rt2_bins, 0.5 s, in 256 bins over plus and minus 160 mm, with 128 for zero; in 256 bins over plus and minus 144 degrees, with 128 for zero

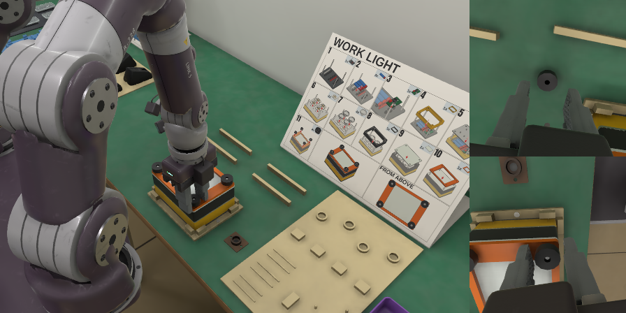R 316 -55 894, 1 1 -100, -99 -14 -1, 34. L 445 155 856, 1 1 -100, 1 -100 -1, 38. Base. Camera -6 -555 1543, 48 56 -67, 76 -65 0

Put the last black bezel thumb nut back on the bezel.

0 128 128 127 127 128 185 162 128 128 128 128 128 128 152 128 128 128
